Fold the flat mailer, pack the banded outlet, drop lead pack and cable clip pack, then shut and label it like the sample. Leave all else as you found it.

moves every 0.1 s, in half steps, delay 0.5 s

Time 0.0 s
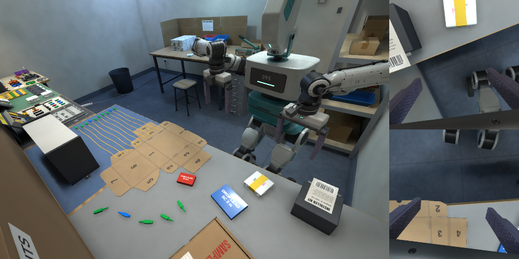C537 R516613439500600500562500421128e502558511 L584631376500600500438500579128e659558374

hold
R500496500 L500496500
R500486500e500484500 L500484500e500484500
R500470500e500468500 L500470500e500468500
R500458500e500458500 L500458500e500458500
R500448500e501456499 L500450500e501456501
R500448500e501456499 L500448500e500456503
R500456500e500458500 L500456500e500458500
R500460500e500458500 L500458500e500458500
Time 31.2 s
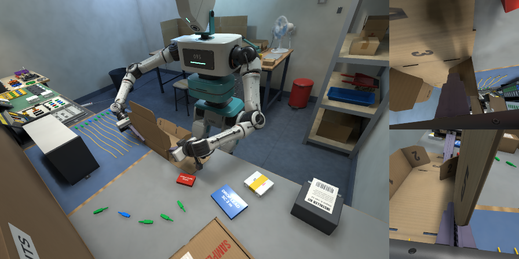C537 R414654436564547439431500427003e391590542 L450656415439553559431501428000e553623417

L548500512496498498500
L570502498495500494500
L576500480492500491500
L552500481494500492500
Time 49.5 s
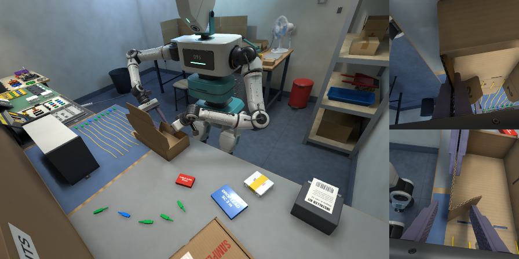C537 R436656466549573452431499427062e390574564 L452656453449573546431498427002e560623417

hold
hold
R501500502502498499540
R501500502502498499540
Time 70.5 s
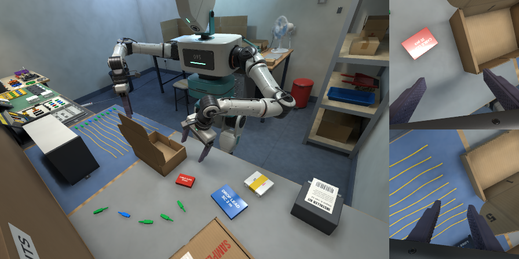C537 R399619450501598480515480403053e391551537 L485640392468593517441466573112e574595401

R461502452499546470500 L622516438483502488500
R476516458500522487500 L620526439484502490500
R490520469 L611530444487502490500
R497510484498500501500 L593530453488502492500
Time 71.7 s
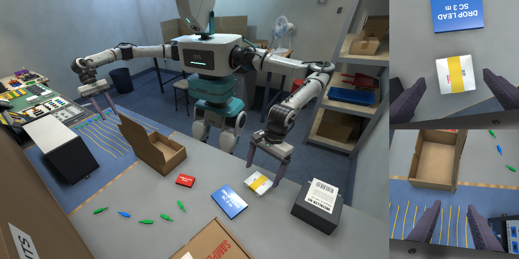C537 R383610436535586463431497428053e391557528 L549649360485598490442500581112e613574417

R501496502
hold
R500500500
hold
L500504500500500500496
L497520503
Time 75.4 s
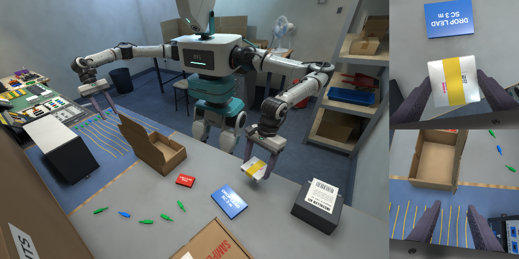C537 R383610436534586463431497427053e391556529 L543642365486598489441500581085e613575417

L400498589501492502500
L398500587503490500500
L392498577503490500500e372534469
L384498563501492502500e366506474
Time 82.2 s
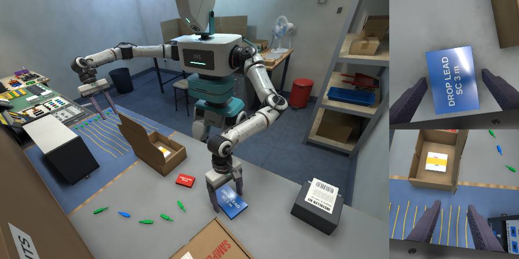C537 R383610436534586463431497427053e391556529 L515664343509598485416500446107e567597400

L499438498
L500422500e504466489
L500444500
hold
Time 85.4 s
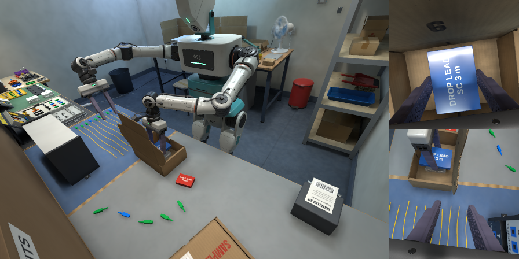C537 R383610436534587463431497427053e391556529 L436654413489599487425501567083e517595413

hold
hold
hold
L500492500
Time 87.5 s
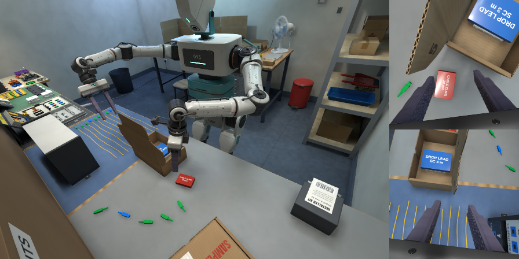C537 R383610436534586463431497427053e391556529 L467643377483598504516499599076e548587398

L498522504499500498496
L495546507
L497562505
L501564502
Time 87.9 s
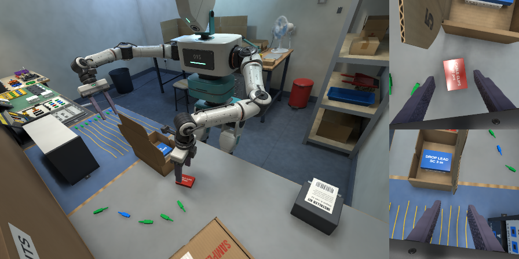C537 R383610436534586463431497427053e391556529 L471648371484598507539500592076e550588398

L501550502
L500532500
L499514498
hold
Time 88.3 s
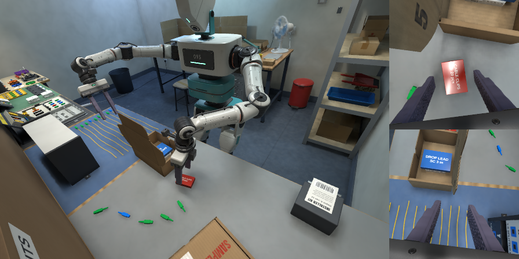C537 R383610436534586463431497427053e391556529 L471655372484599507539500592076e549590399

L500502500
L500502500500500500474
hold
hold
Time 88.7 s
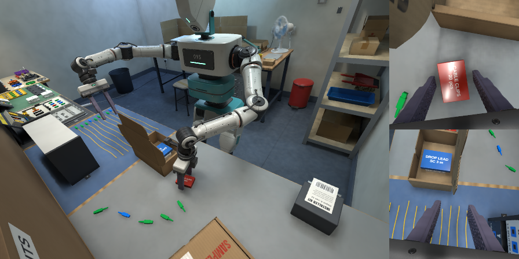C537 R383610436534586463431497427053e391556529 L471664372484599507539500592072e549595400

hold
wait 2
L499500498
L499488498501500502496
L500470500
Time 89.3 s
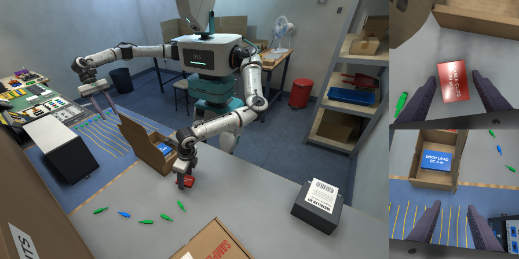C537 R383610436534586463431497427053e391556529 L471664372484599507539500592060e549595400

L500440500
L500422500e503462487
L500444500
L500480500
hold
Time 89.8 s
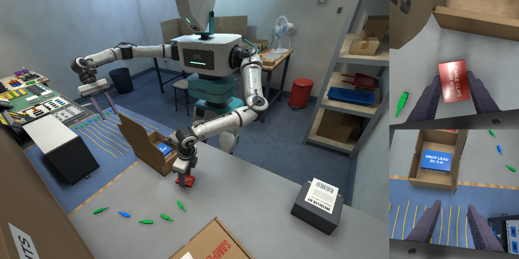C537 R383610436534586463431497427053e391556529 L471662372484598507539500592048e549595400

hold
L501470504500490500500
L501442514500474500500
L501436543499452498500
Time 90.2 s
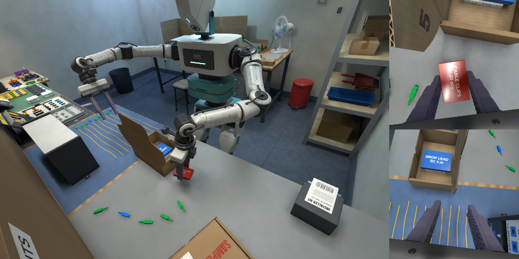C537 R383610436534586463431497427053e391556529 L471650372484598507539500592048e550589398

L498450574500432500500
L475472587502424499500
L447490587503422500500
L424498582502422499500
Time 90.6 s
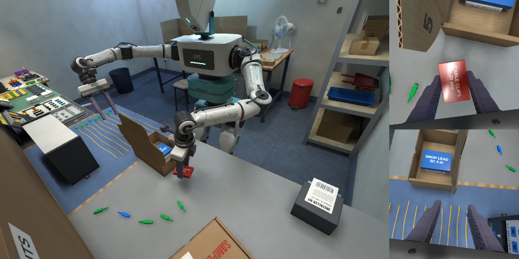C537 R383610436534586463431497427053e391556529 L471646372483598506534500594048e550588398

L418500577502422499500e404502521
L415498573501426502500
L416502571501434502500
L421516564501458502500
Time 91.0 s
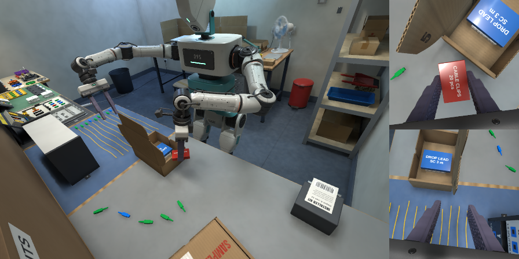C537 R383610436534586463431497427053e391556529 L467637388483598497485500599048e553587397

L427534553
L453554528
L478564505
L493556495
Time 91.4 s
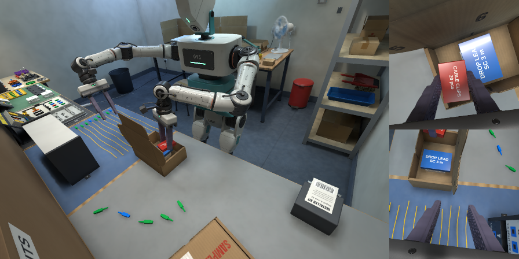C537 R383610436534587463431497427053e391556529 L450637404487599489434500575048e533588402

L499540498
L500526500
L502514499499500498515
L502506499
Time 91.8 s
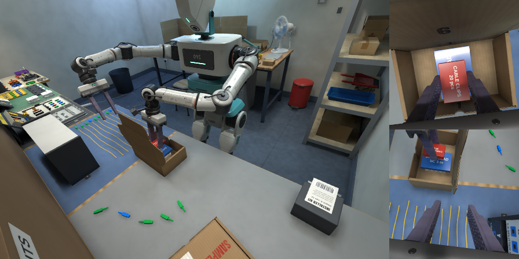C537 R383610436534586463431497427053e391556529 L437645413489599488425500567048e518591411

hold
hold
hold
hold
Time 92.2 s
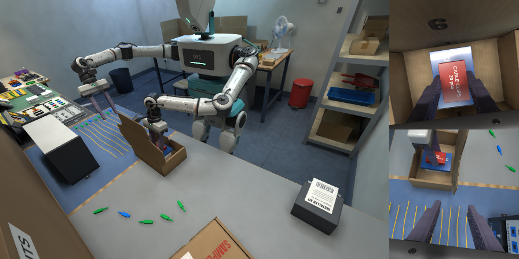C537 R383610436534586463431497427053e391556529 L436654413488599488426500567048e518595412

L500498500
L500492500
L500480500e502486493
L501452502e500474490
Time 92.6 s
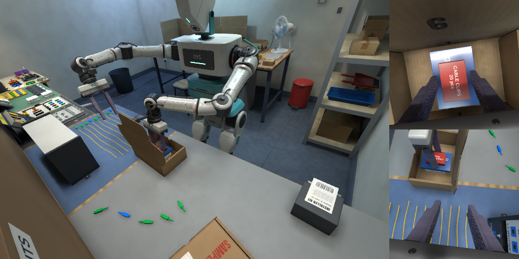C537 R383610436534586463431497427053e391556529 L436654413489599487426500567063e518596413

L505430503e500470490
L513432503e506472488
L522446498500500500500e513478484
L535452482501504502500e531482475
L545452469507512502488
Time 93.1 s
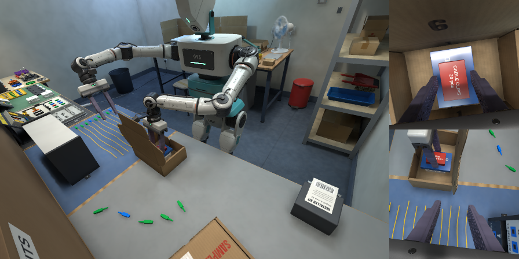C537 R383610436534586463431497427053e391556529 L436652413489599487426500567063e518594412

L551458459516536507500
L553462454526560513500
L554464452528572513500
L551464451527574514500
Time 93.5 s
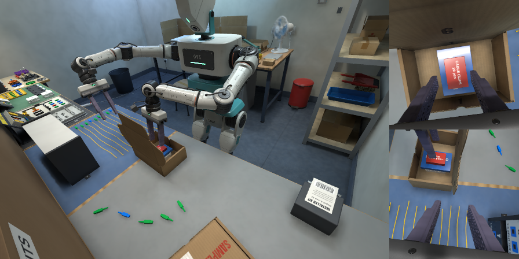C537 R383610436534586463431497427053e391556529 L439638413488598487426500567063e519588409

L549466453519572521500
L551466451507570528500
L551466449496566537500
L543466445487562544500
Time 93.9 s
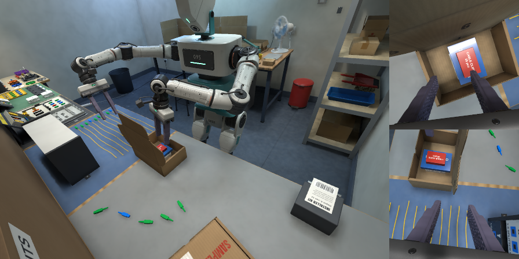C537 R383610436534586463431497427053e391556529 L450629405481598502446488583063e534587401

L525472436482562548500
L508476430482560548500
L488486425486552543500
L473494429488542533500
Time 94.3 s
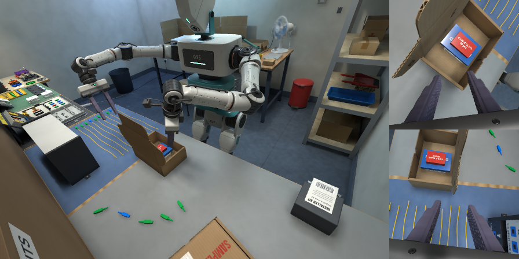C537 R383610436534586463431497427053e391556529 L461621394475593528499471596051e544585398

L467508452492524519500
L464518475495508507500
L476516489
hold
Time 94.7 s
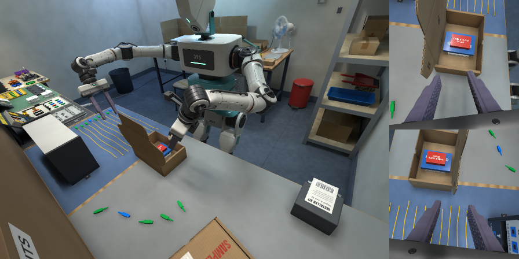C537 R383610436534586463431497427053e391556529 L467614381458584535550489586051e553585397

hold
hold
R523500484500498500500
R546500465500496500500
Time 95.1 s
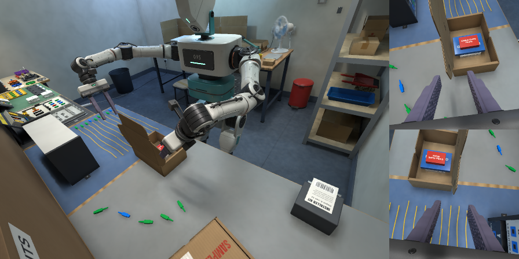C537 R383610436534587463431497428053e391556529 L461615370452578540567503575051e541581398

R557500459500496500500
R555506460504496505500 L498506504
R552532466519500531500 L487530518495500504500
R546556471531502552478 L475552530492500506478
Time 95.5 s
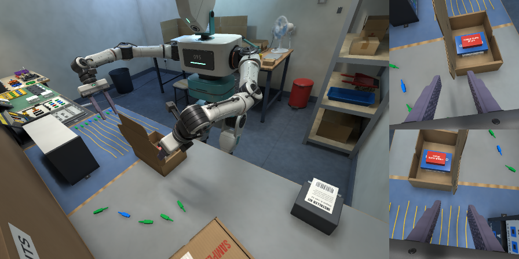C537 R383610436534586463431497427053e391556529 L460616369452579539566504575051e540580398

R531552480523502541500 L477552529492500506500e527542504
R512540493507502518460 L482534519497500505460
R500522500498502504460 L487516513500500503460
R498508501497500500475 L495506504498500501467
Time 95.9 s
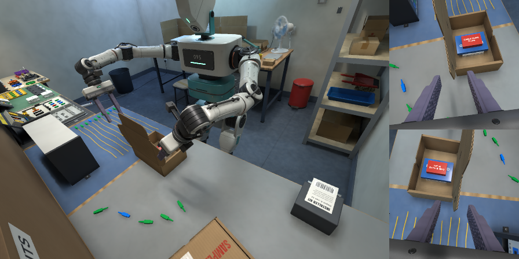C537 R394610428534587465433497425053e393556523 L460616370452579539566504575051e540581398

L502500499
R501500502500504500500 L503500500500496500500
R504500505496522498500 L507502505501478502500
R509502508493542498500e493480529 L511504514501458504500
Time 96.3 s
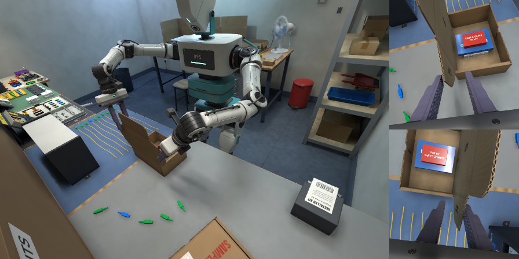C537 R401621423509597479434490425025e399551512 L455626375449578535566510575033e545589399

R513502510492560496500 L515506521501440507500
R516502510491570495500 L513506526503430507500
R518502509491576495500 L510508531505426506500e578542527
R521502506489580493500 L505508535506424508500e535568541
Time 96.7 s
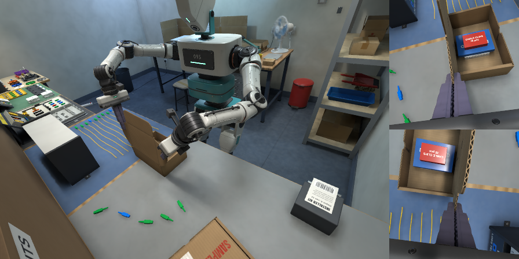C537 R401622424508597479433490426002e398551513 L454627376448578534565511575002e546591399

R522502505489584493500 L502508537506420508500e496586549
R523502500488588492500 L493508536508416509500e458580547
R523504497487590490500 L486510534509412511500
R523504494485586491500 L484510531507416515500
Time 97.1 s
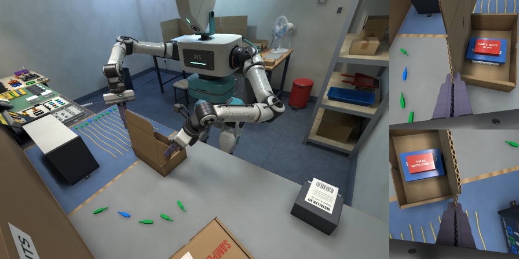C537 R404622426500596471409488459002e397546519 L457627380434574510528512595002e567599402

R523506494481580495500 L485512530504422517500
R522512505475556504500 L493518526493448523500
R521520519469524520500e511490494 L506526521479480528500
R521526526467504529500e499510493 L514532517470498529500
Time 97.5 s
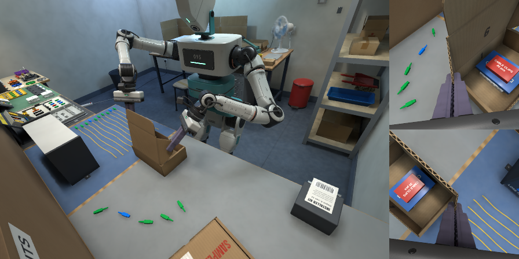C537 R409623427485594468403492521002e401538518 L457628388434569470467508594002e569615411

R520532525467500532500e490542478 L515536516465500530500
R517528517470500527500e490552469 L513532513470502524500
R511522514479496519500 L509524508477504516500
R507512505490496510500 L505514503488504507500
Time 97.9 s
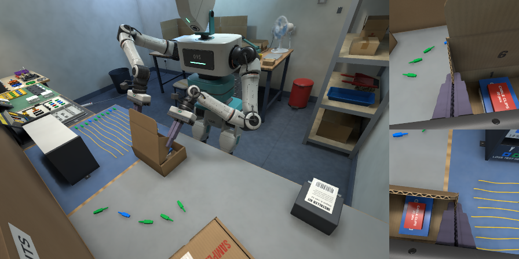C537 R413624426469589466428501570002e407533512 L455630394450559437421499562002e552628422

R503504500498498504500 L501508502496502501500
hold
hold
R502500499500500500512
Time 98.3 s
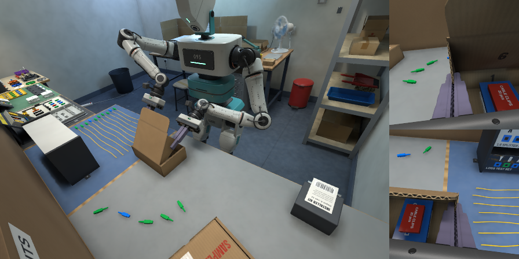C537 R418630432450568446428503570002e406539508 L458636397439529426422496563002e570634431

hold
hold
hold
R500498503502500499500
R506490511506496498500
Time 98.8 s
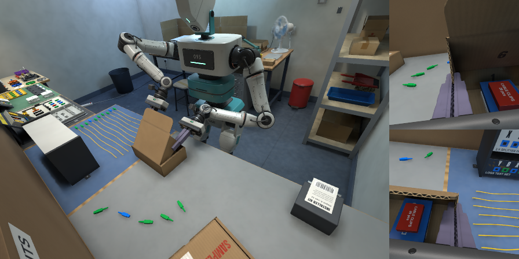C537 R419631433448563442427502568002e406542506 L458638397437522426423498564002e573634433

R515476521509494498500
R523460535508490504500
R527452543512484508500e509448534
R514456543519474511500e504442553
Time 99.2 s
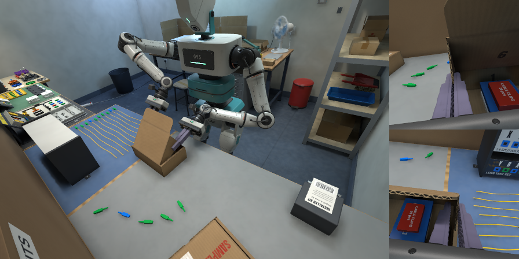C537 R419631432448563442427502568014e406542505 L458638397437522426423498564002e573634433

R496460537527462514500e498442577
R479454525534452516500e500438595
R474444513538448518540e512436598
R476440496538448518540e529440574
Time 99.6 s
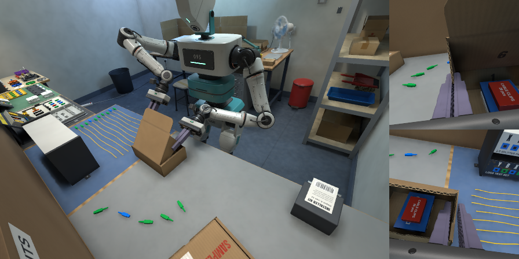C537 R423625438451566443423497563014e406537510 L458638397437522426423498564002e573634433

R476444483537450517540e529456546
R482452465537448517540e506490511
R494464448539444520536e486522470
R505478437542440520500e494526433
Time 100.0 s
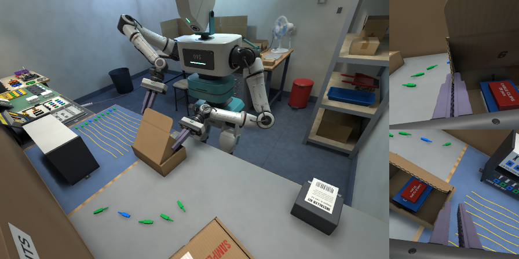C537 R421615445460573444409477535014e407524525 L458638398437522426423498564002e573634433

R515488429545440520500e515520411
R525494436539442520500e528516408
R536504455534450516500
R541514477523464515500
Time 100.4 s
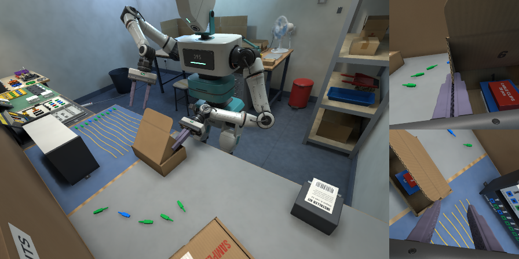C537 R417603440471583452408461490054e411515536 L458638398437522426423498564002e573634433

R546528494504482512500
R543536509490496510495
R534542519484500513500
R525550521483500514488
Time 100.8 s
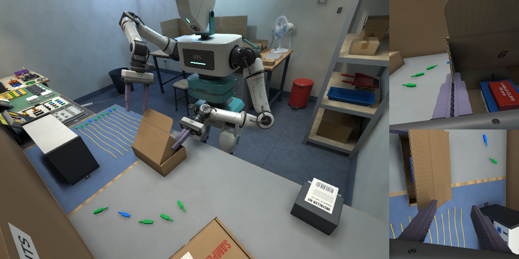C537 R421601426476591468429461441067e413520519 L458638398437522426423498564002e573634433

R516558513483500514500
R504562505484500513493
R496556495488500510500
R488546489491500508493e513516469
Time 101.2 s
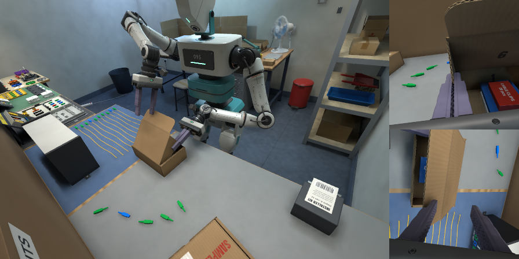C537 R430606426470590467441456433066e418520511 L458638398437521426423497564002e574634433

R487538487495500504500e503522475
R483530483497500503487e486530480
R480528478e479534484
R477524478502500499493e476534489
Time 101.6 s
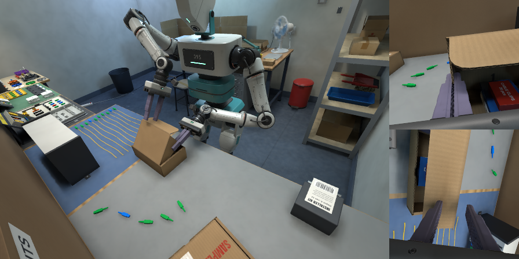C537 R433617428461581456447441439046e423518508 L458638398437521425423498564002e574634433

R477514478e475530497
R479510484500502497490e479524499
R486504489499502498490
R493506498499502498494
